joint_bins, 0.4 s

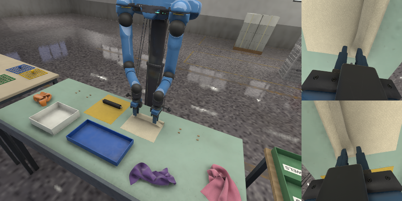R joints -42 17 74 0 -91 -48, 424 92 63, 1 1 -100, 100 0 1, 24. L joints 7 -1 97 0 -96 -98, 425 261 62, 0 0 -100, -100 0 0, 24. Torso joints 790. Base. Camera 1198 520 824, -75 -31 -58, -42 90 8

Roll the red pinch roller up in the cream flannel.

131 131 137 128 116 125 88 127 133 136 128 115 129 92 128 128 128 128
